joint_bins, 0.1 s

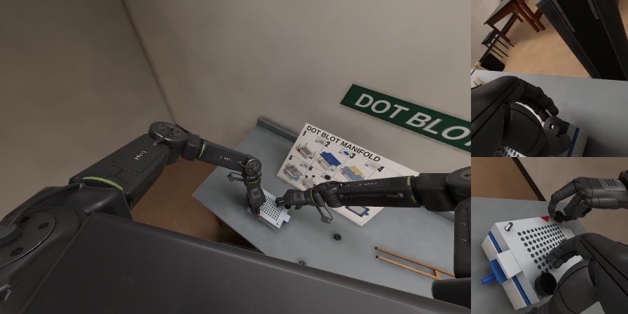R joints 82 41 -144 98 -3 12 53, 361 -158 72, 1 4 -100, -3 100 4, 66, tips 13 0 105, 20 79 105, 5 78 105, -9 33 56, -18 33 50. L joints 65 15 -113 81 -69 55 84, 330 -8 77, 0 1 -100, 85 52 0, 28, tips 17 -19 104, 20 -59 105, 5 -60 105, -8 -35 49, -18 -34 45. Torso joints 871. Base. Camera 118 15 749, 54 12 -83, 22 -98 0

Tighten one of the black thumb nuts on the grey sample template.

128 128 128 128 128 128 128 222 128 128 128 128 128 128 127 128 128 128 128 128 128 128 128 128 128 128 129 127 127 129 95 127 128 128 128 128 128 128 128 128 128 128 131 128 128 128 128 128 128 128
